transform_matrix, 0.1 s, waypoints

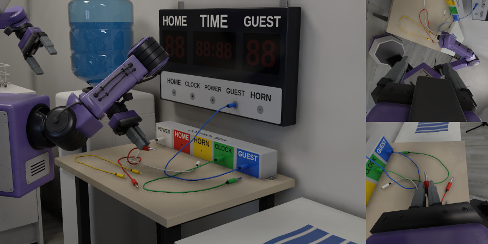R 360 -344 908, -25 -72 -64, -95 32 0, 12. L 464 60 1150, -22 -67 -71, -19 -69 70, 94. Camera -1030 -910 1305, 93 29 -21, 30 -95 0
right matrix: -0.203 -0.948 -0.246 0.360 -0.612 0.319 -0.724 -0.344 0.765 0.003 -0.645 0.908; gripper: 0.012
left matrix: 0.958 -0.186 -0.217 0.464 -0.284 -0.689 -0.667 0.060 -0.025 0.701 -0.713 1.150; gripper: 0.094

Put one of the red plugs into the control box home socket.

right matrix: 0.032 -0.999 0.031 0.408 -0.643 -0.044 -0.765 -0.329 0.765 0.005 -0.644 0.908; gripper: 0.000
left matrix: 0.960 -0.183 -0.214 0.465 -0.280 -0.689 -0.668 0.060 -0.025 0.701 -0.712 1.150
